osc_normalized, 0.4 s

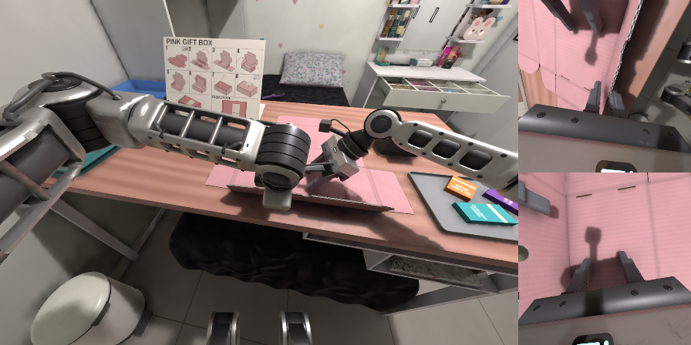R 453 -146 19, 4 54 -84, 100 -7 0, 51. L 381 -45 53, 43 -7 -90, -89 14 -44, 14. Base. Head 0 46. Camera 120 0 383, 70 0 -72, 0 -100 0

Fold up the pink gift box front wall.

[0.000, 0.000, 0.000, 0.000, 0.000, 0.000, 0.07, 0.011, 0.002, -0.029, 0.000, 0.000, 0.000, 0.61, 0.000, 0.000, 0.000, 0.000, 0.000]
